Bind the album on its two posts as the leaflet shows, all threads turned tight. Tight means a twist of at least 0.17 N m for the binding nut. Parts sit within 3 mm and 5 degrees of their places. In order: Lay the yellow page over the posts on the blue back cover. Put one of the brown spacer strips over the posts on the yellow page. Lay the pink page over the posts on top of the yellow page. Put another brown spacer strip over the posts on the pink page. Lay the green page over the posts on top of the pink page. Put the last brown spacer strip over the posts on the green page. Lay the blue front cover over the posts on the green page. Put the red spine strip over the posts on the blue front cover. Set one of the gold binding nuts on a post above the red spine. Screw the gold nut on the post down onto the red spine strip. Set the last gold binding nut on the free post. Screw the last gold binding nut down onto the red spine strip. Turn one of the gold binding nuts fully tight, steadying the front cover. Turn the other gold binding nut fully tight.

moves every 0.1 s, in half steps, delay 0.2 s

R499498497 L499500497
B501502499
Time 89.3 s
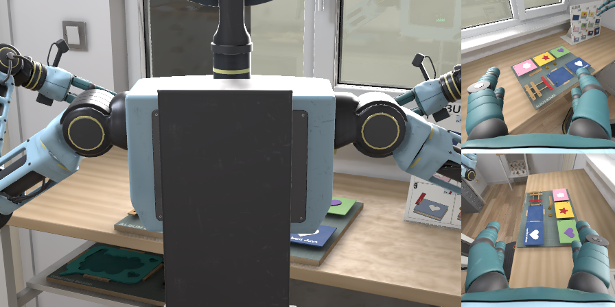C517 R580599641418549530539511591112t519434631i519566631m481566631r481434631e620610558 L426591660575543549554501416112t519566631i519434631m481434631r481566631e386620577

B503509495
B507519490
B511529484
L490502503 B515537480
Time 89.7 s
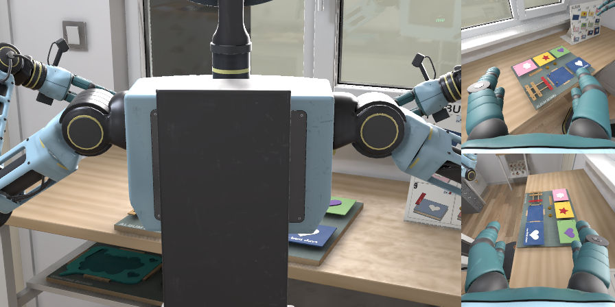C517 R579599641418548531541511591112t519434631i519566631m481566631r481434631e617610558 L425591662576544549553501415112t519566631i519434631m481434631r481566631e383620580

B519544475
R498500499 B522551471
B524557468
B525562466
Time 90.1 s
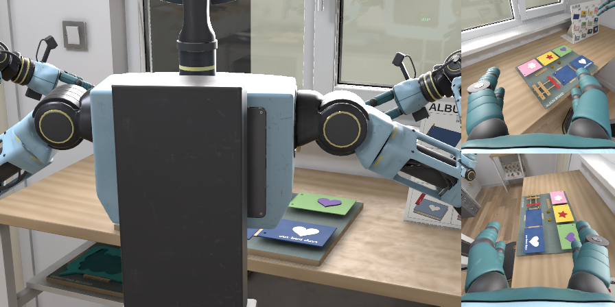C517 R567599644421549536547511588112t519434631i519566631m481566631r481434631e601610558 L416591676579543543547501412112t519566631i519434631m481434631r481566631e369619596

L494500498 B527565464
B528566463
B528567463
B527566463
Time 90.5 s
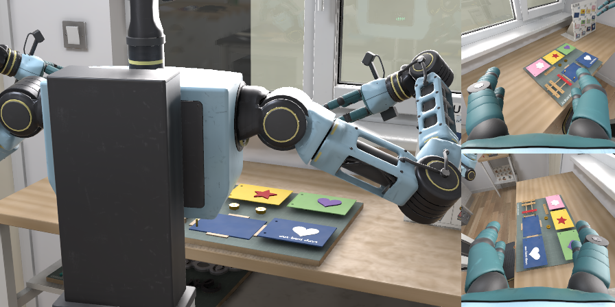C517 R551599649425549544556511582112t519434631i519566631m481566631r481434631e576610561 L404591697583543535538501408112t519566631i519434631m481434631r481566631e349619622

B527563464
B525559467
B523555470
B520549473
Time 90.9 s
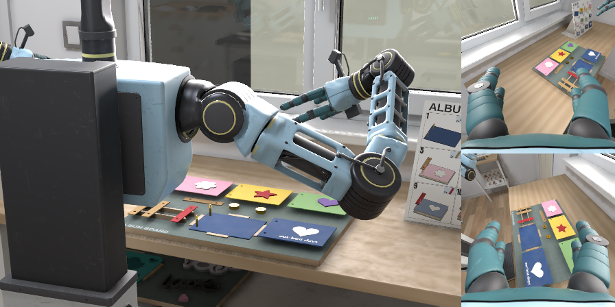C517 R536599657430549552564511576112t519434631i519566631m481566631r481434631e552610566 L394592719586543526528501404112t519566631i519434631m481434631r481566631e333619650

B517542477
B513533481
B510524486
B506515491
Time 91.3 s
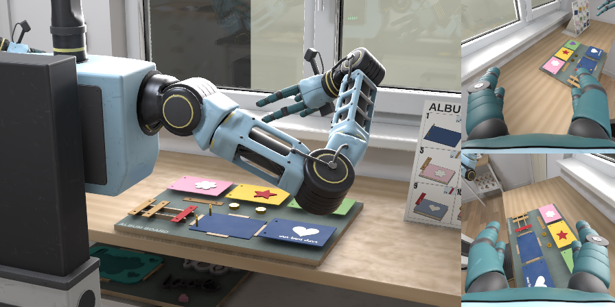C517 R526599663434549557569511571112t519434631i519566631m481566631r481434631e536610570 L389592736588543519521501402112t519566631i519434631m481434631r481566631e323619670

hold
hold
hold
hold
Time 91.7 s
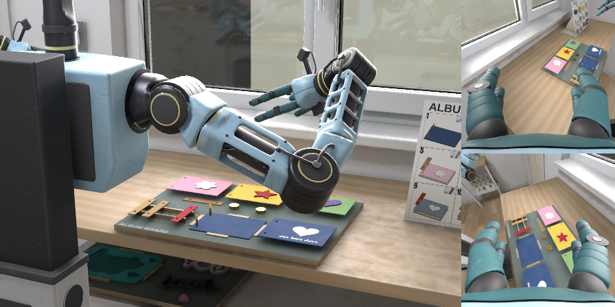C517 R525599664434549558570511571112t519434631i519566631m481566631r481434631e533610571 L389591738588543519520501402112t519566631i519434631m481434631r481566631e322619674

hold
hold
hold
hold
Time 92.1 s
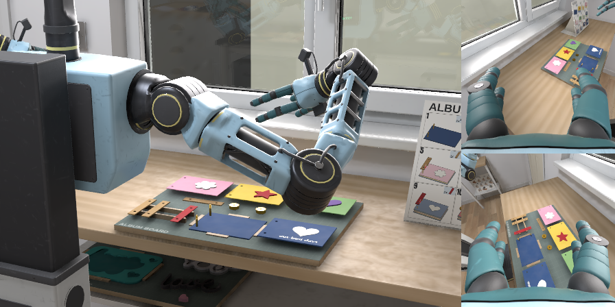C517 R525599664434549557570511571112t519434631i519566631m481566631r481434631e533610571 L389592737588543519520501402112t519566631i519434631m481434631r481566631e322619674

hold
hold
hold
hold
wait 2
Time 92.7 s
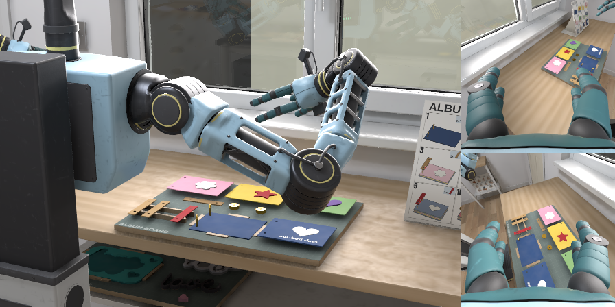C517 R525599663434549558570511571112t519434631i519566631m481566631r481434631e533610571 L389591737588543519520501402112t519566631i519434631m481434631r481566631e322619674

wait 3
R497502501t500501500i500499500m500499500r500501500 L502502496t500499500i500501500m500501500r500499500
R494514515497498492500t500503501i500496502m500496502r500504502 L512512486493498506500t500488500i500512500m500512500r500488500
R489530532492496482500t500507502i500489503m500489503r500511503 L528526473487494512500
R481552557486492466500t500502501i500496501m500496501r500504501 L549544453476488522500t500489500i500511500m500511500r500489500
R475572576481488456500t500505501i500491502m500492502r500509502e540432549 L569562437466484529500t500489500i500511500m500511500r500489500
R474588591476486447500t500497499i500506498m500506498r500494498e533468589 L582574426461480536500t500489498i500511500m500511500r500489500
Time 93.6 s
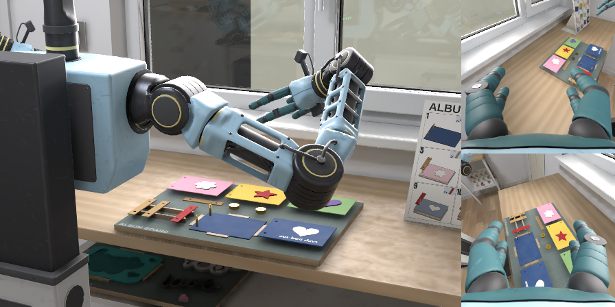C517 R524603668437556554569508572104t519439633i519559633m481559633r481441633e536606573 L393595734585549518523496403094t519554631i519445631m481445631r481555631e321619673

R472598599474484442500i500506498m500506498r500494498e514514629 L590582418460476540500t500489494i500511496m500511496r500489496
R469600606471482438500 L596586414459472542500t500487486i500511490m500511490r500489490
R465602613469480438500t500498499 L597588410459470542500t500484483i500514484m500514484r500486484e505426567
R462602614467478437500 L595590409461466542500t500487486i500515484m500515484r500485484e551468588
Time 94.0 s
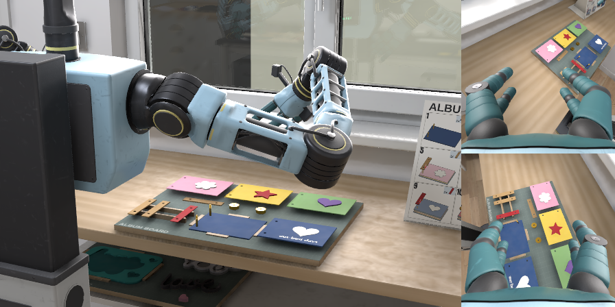C517 R520619683453579539563499578110t519437632i519563632m481563632r481437632e539604591 L407608722570570515538482409067t519540626i519457628m481457628r481543628e317611676

R461606611467478439500 L593592411464464546500t500490490i500512487m500512487r500488487e602520598
R464612600466476441500 L595590411468462547500t500492495i500509491m500509491r500491491e647554595
R470618585464476444500 L600588409470462546500t500492497i500508494m500508494r500492494e672560581
R478612558470480453500 L603588408474460548500t500497499i500508497m500508497r500492497e674536571
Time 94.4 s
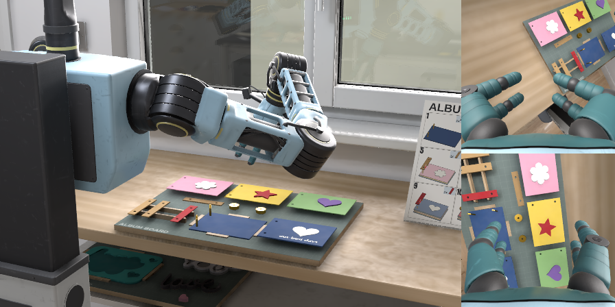C517 R515637701478596518552496586112t519436631i519564631m481564631r481436631e533607618 L422624708548587510560476424037t519525610i519473612m481473612r481527612e329611690

R486598535476484464500 L601590407477460547500t500497499i500503498m500503498r500497498e666502564
R492576514488490478500 L591600416480458548500t500499499i500502499m500502499r500498499e651480553
R496556505 L576610430483460547500t500496498i500503498m500503498r500497498e634474538
R498536499 L553608450488464540500t500499500i500503500m500503500r500498500e601478522
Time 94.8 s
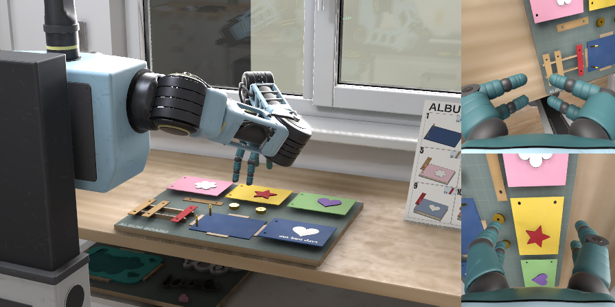C517 R513656708499600500542500591112t519436631i519564631m481564631r481436631e524608632 L440641692517598504583487445026t519520609i519478609m481478609r481522609e356614701

L532598470492472529500t500497499i500505498m500505498r500495498
L512576486495484517500t500501501i500501501m500501501r500499501
R496502498 L503558493497492507500
L499534497t500501501
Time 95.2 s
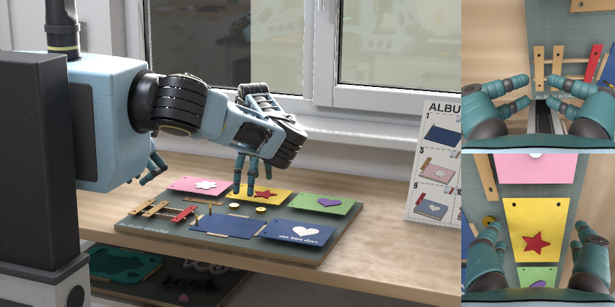C517 R513659709500600500541500591112t519436631i519564631m481564631r481436631e523609632 L445656687501600501591500458020t519518608i519482608m481482608r481518608e371612703

L499518497
hold
L498502499
L498502499
